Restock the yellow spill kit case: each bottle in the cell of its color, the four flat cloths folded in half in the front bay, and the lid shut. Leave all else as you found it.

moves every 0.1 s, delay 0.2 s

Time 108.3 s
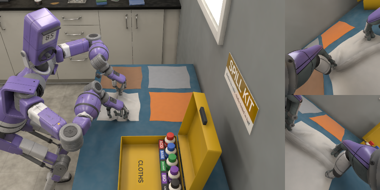C538 R471754529501600500600499502060t515509624i523584625m506585625r490540566e431717455 L471749575500600500400500498000t514453621i523447626m503453623r488453622e427708648

Rt503535493i499485498m500484497r500500497
Rt503532492i499486498m500487497r500500497
Rt501511497m500492499
Rt499497503i500494500m500496501r500500497
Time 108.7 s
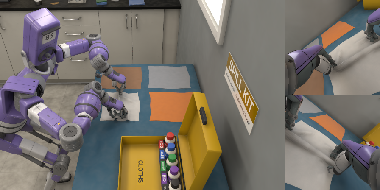C538 R471755530501600500600499502024t516533621i523572625m506572623r490540563e431717455 L471749575500600500400500498000t514453621i523447626m503453623r488453622e427708648

R498503499t499493504i500496500m500499502r500500497
Rt499493503i501496500
R498504500t499495502m500500501r500501497
Rt499496502r500501499
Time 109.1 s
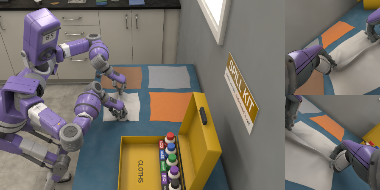C538 R471755529502600500600498502012t516539621i523568625m506565623r490540560e430717454 L471749575500600500400500498000t514453621i523447626m503453623r488453622e427708648

Rt499496501i500497500m500500501r500501500
Rt499493501i500500501m500503501r500500502
Rt499487502i500505500m500508501r500499505
Rt499484502i500508500m500511501r500499506
R499504500t500485502i500509500m500510501r500499506
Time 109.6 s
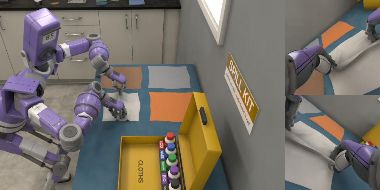C538 R471755529503600501600497502017t516534623i523567625m506565624r490541558e430717454 L471749575500600500400500498000t514453621i523447626m503453623r488453622e427708648

Rt500482501i500508500m500508500r500500504
Rt500481501i500506500m500507500
Rt500481501i500501500
Rt500491502i500497500m500499501
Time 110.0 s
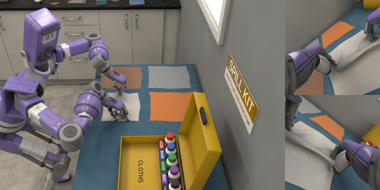C538 R471754529502600500600498502032t515528623i523576625m506574625r490540565e430717454 L471749575500600500400500498000t514453621i523447626m503453623r488453622e427708648

R498503500t500502501i500498500m500498500
Rt501515498i500493499m500492499r500500498
R498504500t502528492i499487497m500486496r500500497
Rt503532488i499484496m500484495
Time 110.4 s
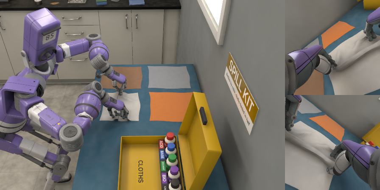C538 R471754529502600501600498502040t515522624i523575625m506578625r490540566e431717454 L471749575500600500400500498000t514453621i523447626m503453623r488453622e427708648

Rt503527489i499487497m500487496r500500497
Rt501508498i499492499m500494499r500500497
R499502500t499495504i500498501m500500502
Rt499492505m500501502r500500497
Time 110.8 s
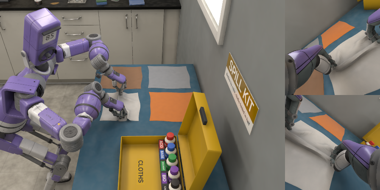C538 R471755529502600500600498502000t517550615i523564623m506562621r490540563e430717454 L471749575500600500400500498000t514453621i523447626m503453623r488453622e427708648

R499504500t499491505i500499500
Rt499493504i500500501m500501501r500501498
Rt499493503i501501501m500502501r500500501
Rt499489503i501503502m500504502r500500505
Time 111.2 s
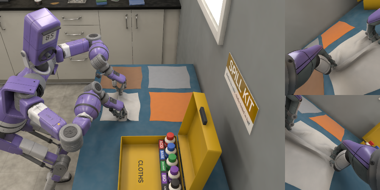C538 R471755529502600500600498502004t516544620i523563624m506562623r490540559e430717454 L471749575500600500400500498000t514453621i523447626m503453623r488453622e427708648

R499503500499500501500t499485503i501505502m500505502r500499506
Rt499484503r500500506
Rt499484502i501506501m500505501
Rt499484502i501506501m500504501
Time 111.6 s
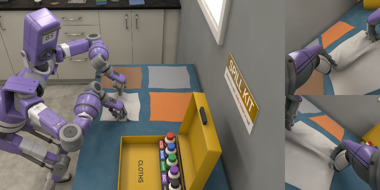C538 R471755529503600500600497502013t516537623i523563625m506565624r490540564e430717454 L471749575500600500400500498000t514453621i523447626m503453623r488453622e427708648

Rt499484502i501506501m500504501
Rt499492502i501501501m500500501
Rt500502500i500498500m500499500
R498503500t501515496i499492498m500493498r500500497
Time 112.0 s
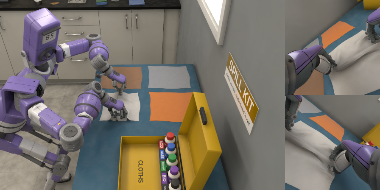C538 R471754529502600500600498502022t515530623i524566625m506567625r490540566e431717455 L471749575500600500400500498000t514453621i523447626m503453623r488453622e427708648

Rt503527490i498486495m499487494
Rt503526490i498485495m499487495r500500497
Rt501512495i499491497m500493497r500500497
Rt500503499i500496499m500498500r500500497
Rt500499501i500497500m500500501
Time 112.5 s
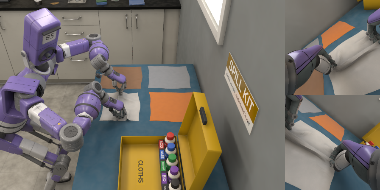C538 R471755529502600500600498502000t516545619i523559623m506559622r490540563e431717455 L471749575500600500400500498000t514453621i523447626m503453623r488453622e427708648

Rt499496502i500499500m500501501r500500497
Rt499494503i500499501m500501501
Rt499494503i500500501r500501498
Rt499495502i500501501m500502501
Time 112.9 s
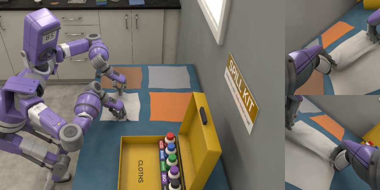C538 R471755529502600500600498502000t516544620i523559624m506559623r490541560e431717455 L471749575500600500400500498000t514453621i523447626m503453623r488453622e427708648

R500500500500500500500t500496502r500501501
Rt500496501m500501501r500500502
R500501500t500497501r500500503
R499501500500500501500t500503499i500498500m500497500
Rt501511496i499494498m500494498r500500501
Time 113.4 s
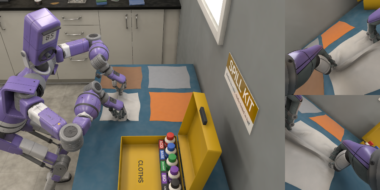C538 R471755529502600500600498502007t516539623i523559625m506561624r490542559e431717455 L471749575500600500400500498000t514453621i523447626m503453623r488453622e427708648

Rt502516494i499492497m500492496r500501498
Ri499492497m500493497
Rr500501497
Rr500501497
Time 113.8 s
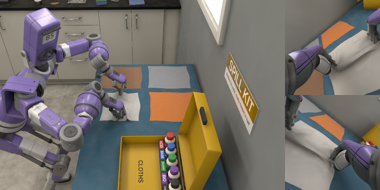C538 R470755529502600500600498502000t516543622i523557624m506558624r490542561e431717455 L471749575500600500400500498000t514453621i523447626m503453623r488453622e427708648

Ri499492498
Rt501513495m500493497
Rr500500499
hold
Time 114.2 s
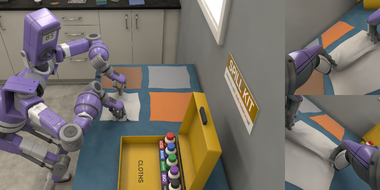C538 R470755529502600500600498502000t516543622i523557624m506558624r490543557e431717455 L471749575500600500400500498000t514453621i523447626m503453623r488453622e427708648

Rt501514494i499492497m499493497
R501500501 L500499500
R501497501 L500498500
R501494501 L500496500
R500490500i498491497 L500495500501500500500
R500488500 L500494500
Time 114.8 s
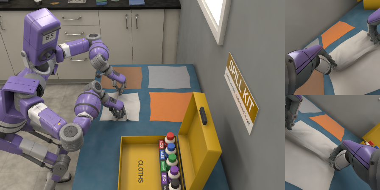C538 R470754529501600500600499502000t516543622i524556625m506556624r490543556e431717455 L471749575500600500400500498000t514453621i523447626m503453623r488453622e427708648

R500487500 L500493500
R500487500500500501500t502515494m500493497 L500493500
R500487500 L499493500
R501488501 L499494500
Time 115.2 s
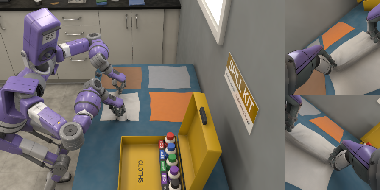C538 R471750529502600500600498502000t515543622i524556625m506556624r490543556e431715455 L471746575500600500400500498000t514453621i523447626m503453623r488453622e428706648

R501489501m499493497 L500494500
R500491500t502515494 L500495500
R500493500 L500496500
R500496500
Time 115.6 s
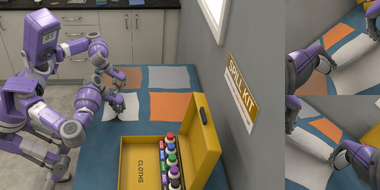C538 R471745530501600500600499502000t515543622i524556625m507556624r490543556e432712456 L470744575500600500400500498000t514453621i523447626m503453623r488453622e428705648

Ri498490497
Rm499492497
Rt502515494
Ri498491496
Rt502516493i498490496
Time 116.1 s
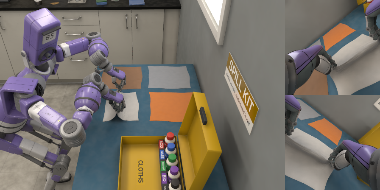C538 R471743530501600500600499502000t515543622i524555625m506555624r490543556e433711456 L470743575500600500400500498000t514453621i523447626m503453623r488453622e428705648

Rt502517493m500492496
hold
hold
hold
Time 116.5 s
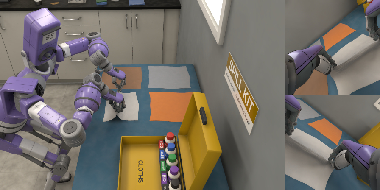C538 R471743530501600500600499502000t515543623i525555625m506555624r490543556e433711456 L470743575500600500400500498000t514453621i523447626m503453623r488453622e428705648

R500496500i497491496 L500496500
R500492500 L500492500
R500487500500500501500 L500487501
R500484499 L500485501
R501480499e502487502 L500481500
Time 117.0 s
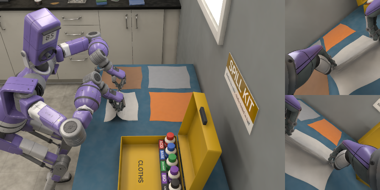C538 R471741530501600500600499502000t515544623i524555625m506555624r490543556e433711456 L470741575500600500400500498000t514453621i523447626m503453623r488453622e428704648

R501479500e502485502 L500478500
R501478500 L500478500500499500500
R501478500 L500478501
R501478499 L500479500
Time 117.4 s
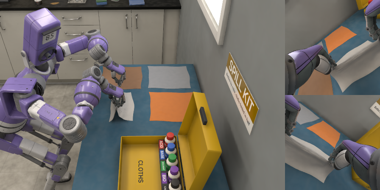C538 R471733530500600500600500502000t515544623i524555625m506555624r490543556e434706457 L470732575500600500400500498000t514453621i523447626m503453623r488453622e428700647

R501478500 L500478500
R502478500 L501479500
R503479500e499481500 L503479500
R505479499e497478498 L505480500
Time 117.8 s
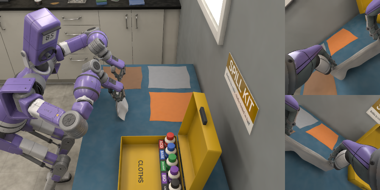C538 R471724529500600500600500502000t515544623i524555625m506555624r490543556e434702458 L470724575500600500400500497000t514453621i523447626m503453623r488453622e429696646

R507479499e498481500 L507479500
R509481500 L509481500
R511482500 L511481501
R513482500 L512482501
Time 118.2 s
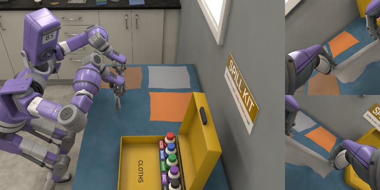C538 R473715529500600500600500502000t515544623i524555625m506555624r490543556e434694459 L472715575500600500400500498000t514453621i523447626m503453623r488453622e429691644

R513482500 L513482500500500499500
R513482500 L513483500
R513483500 L513483501
R512485500 L512484501
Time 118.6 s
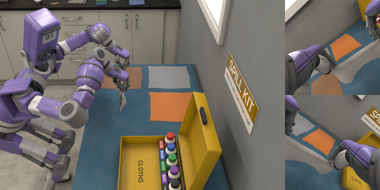C538 R479708529500600500600500502000t515544623i524555625m506555624r490543556e435691462 L478708575500600500400500498000t514453621i523447626m503453623r488453622e430688642

R511486500 L511486500
R509489500 L509489500
R506492500 L506492500
R503495500 L503496500
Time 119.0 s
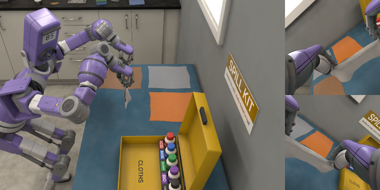C538 R483702530499600500600501502000t515544623i524555625m506555624r490543556e436687465 L482702575500600500400500498000t514453621i523447626m503453623r488453622e431685639

hold
hold
L500500500
hold
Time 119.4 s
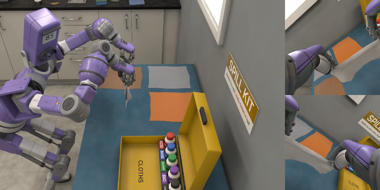C538 R485700530500600500600500502000t515544623i524555625m506555624r490543556e437686466 L483700575500600500400500498000t514453621i523447626m503453623r488453622e432684638

hold
hold
hold
hold
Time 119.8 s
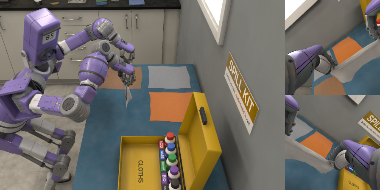C538 R485700530500600500600500502000t515544623i524555625m506555624r490543556e437686466 L484700575500600500400500498000t514453621i523447626m503453623r488453622e432684638

hold
hold
hold
hold
B500499500
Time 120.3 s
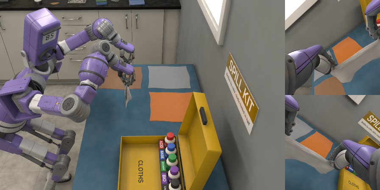C538 R485700530500600500600500502000t515544623i524555625m506555624r490543556e437686466 L483700575500600500400500498000t514453621i523447626m503453623r488453622e432684638

B500496500
B500493500
B500490500
B500487500
B500484500
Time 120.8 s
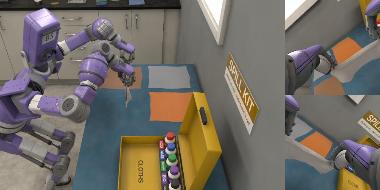C538 R485700528500600500600500502000t515544623i524555625m506555624r490543556e437686465 L484700574500600500400500498000t514453621i523447626m503453623r488453622e432684637

B500481500
B500478500
B500475500
B500473500
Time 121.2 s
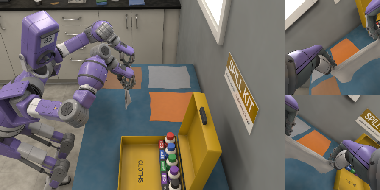C538 R485700521500600500600500502000t515544623i524555625m506555624r490543556e437686458 L484700567500600500400500498000t514453621i523447626m503453623r488453622e432684630

B500471500
B500468500
B500466500
B500464500
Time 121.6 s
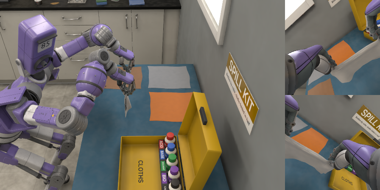C538 R485700510500600500600500502000t515544623i524555625m506555624r490543556e437686447 L484700555500600500400500498000t514453621i523447626m503453623r488453622e432684619

B500463499
B500461499
B500460500
B500459500
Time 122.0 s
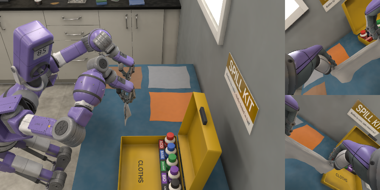C538 R485700494500600500600500502000t515544623i524555625m506555624r490543556e437686433 L484700540500600500400500498000t514453621i523447626m503453623r488453622e433684605

B500459500
B500458500
B500458500
B500458500
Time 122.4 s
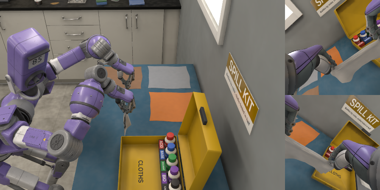C538 R486700478500600500600500502000t515544623i524555625m506555624r490543556e438686416 L485700523500600500400500498000t514453621i523447626m503453623r488453622e433684588

B500459500
L500500501 B499459500
B499459500
B500460500
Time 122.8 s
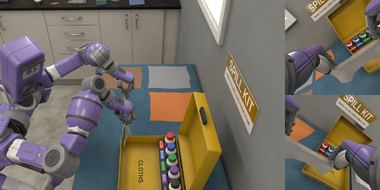C538 R486700461500600500600500502000t515544623i524555625m506555624r490543556e438686399 L485700506500600500400500498000t514453621i523447626m503453623r488453622e434684571

B500462500
B500464499
B500466499
B500468500
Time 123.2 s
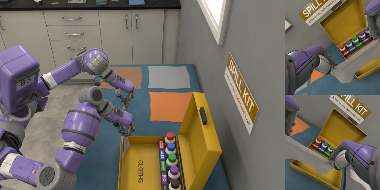C538 R487700444500600500600500502000t515544623i524555625m506555624r490543556e438686382 L486700490500600500400500498000t514453621i523447626m503453623r488453622e434684554

B500470500
B500472500
B500474500
B500477500
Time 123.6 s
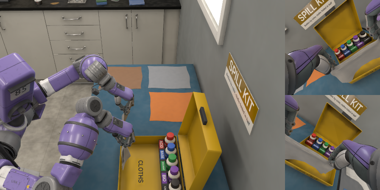C538 R487700431500600500600500502000t515544623i524555625m506555624r490543556e439686369 L486700477500600500400500498000t514453621i523447626m503453623r488453622e434684541

B500480500
B500483500
B500485500
B500488500
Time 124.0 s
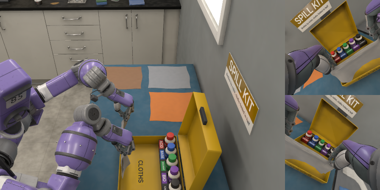C538 R487700422500600500600500502000t515544623i524555625m506555624r490543556e439686359 L486700468500600500400500498000t514453621i523447626m503453623r488453622e434684531

B500492500
B500495500
hold
hold
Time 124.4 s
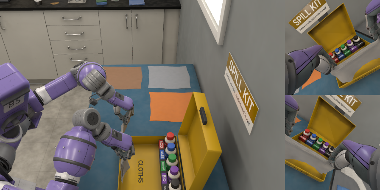C538 R487700417500600500600500502000t515544623i524555625m506555624r490543556e439686354 L486700463500600500400500498000t514453621i523447626m503453623r488453622e434684526

hold
hold
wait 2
R498501500 L498501500
R495503501e497497496 L495503500
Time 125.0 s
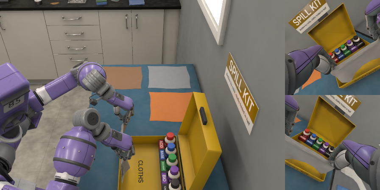C538 R487700417500600500600500502000t515544623i524555625m506555624r490543556e439686354 L486700463500600500400500498000t514453621i523447626m503453623r488453622e434684526

R492505501e495496493 L492505501
R491506501e495495494 L490507501
R489509501e496499494 L489508501
R488509502 L488509501
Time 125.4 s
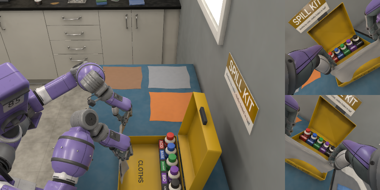C538 R485701417500600500600500502000t515544623i524555625m506555624r490543556e438685352 L484702463500600500400500498000t514453621i523447626m503453623r488453622e434684527

R487509502 L487509502
R487509502500499500500 L486509502
R487509502 L487509501
R487509502 L487509501
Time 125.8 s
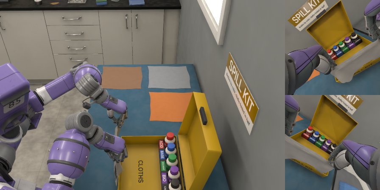C538 R480705418500600500600500502000t515544623i524555625m506555624r490543556e437686350 L479705464501600500400501498000t514453621i523447626m503453623r488453622e433686529

R489510501 L489510501
R490511501 L490511501
R493513501 L492512500500499501500
R495513501 L494513500
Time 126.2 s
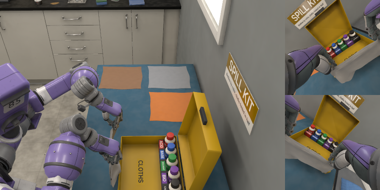C538 R475709419500600500600500502000t515544623i524555625m506555624r490543556e436688349 L474709464501600500400501498000t514453621i523447626m503453623r488453622e432688532

R497515500 L497515500
R499515500 L499515501
R501515500 L501515500
R503513500 L503514500
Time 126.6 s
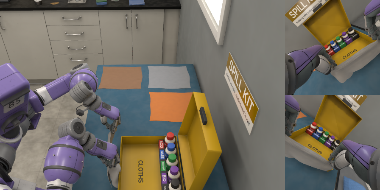C538 R473715419500600500600500502000t515544623i524555625m506555624r490543556e436690348 L472715464500600500400500497000t514453621i523447626m503453623r488453622e431691533

R505512500 L506512500
R508509500 L508509501
R511507500 L511507500
R514505501 L513505500
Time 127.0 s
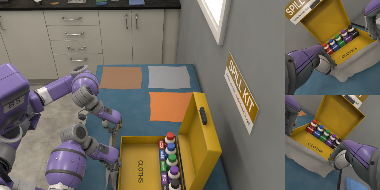C538 R474720419500600500600500502000t515544623i524555625m506555624r490543556e436693347 L473720464500600500400500497000t514453621i523447626m503453623r488453622e431694534

R515503501 L515503500
R516502500e501498502 L516502501
R516502500e501500501 L516502501
R516502500e502500503 L516502500
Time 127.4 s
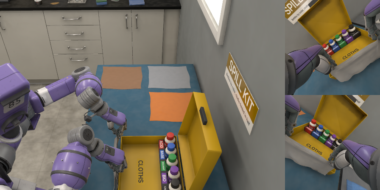C538 R480722419500600500600500502000t515544623i524555625m506555624r490543556e437695348 L479722464499600500400499497000t514452621i523447626m503453623r488453622e432695533

R516503500 L516503500
R516502500 L516503500
R515503500500500499500 L515503501500500499500
R515504501 L515504500
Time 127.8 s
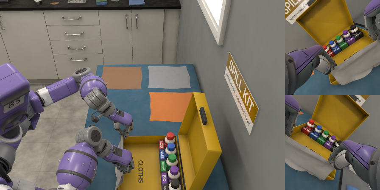C538 R487723419500600500600500502000t515544623i524555625m506555624r490543556e438695349 L485723464499600500400499497000t514453621i523447626m503453623r488453622e433696531

R515505500500500498500 L514505500500500498500
R514507500 L514507500500500498500
R513508500501500498500 L514507500500500497500
R513508500501500497500e502510502 L513508500
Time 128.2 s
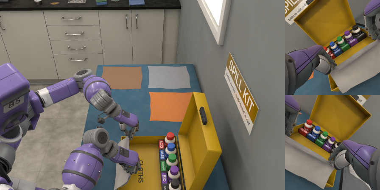C538 R493725419501600500600499502000t515544623i524555625m506555624r490543556e439696351 L491725465501600500400501497000t514453621i523447626m503453623r488453622e435697530

R513509500500500497500 L513509501500500497500
R513509501500500497500 L513510501500500497500
R513509501500500497500 L513510501500500497500
R513509500500500497500 L513509500500500497500
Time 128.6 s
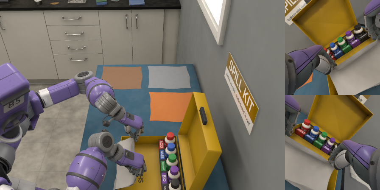C538 R498728420504600500600496503000t515544623i524555625m506555624r490543556e440700352 L497728465504600500400505497000t514453621i523448626m503453623r488453622e435699529

R512510499500500497500 L513509500500500497500
R512510500500500497500 L512509500500500497500
R512510500500500497500 L511510500500500497500
R512510501500500497500 L511511500500500497500
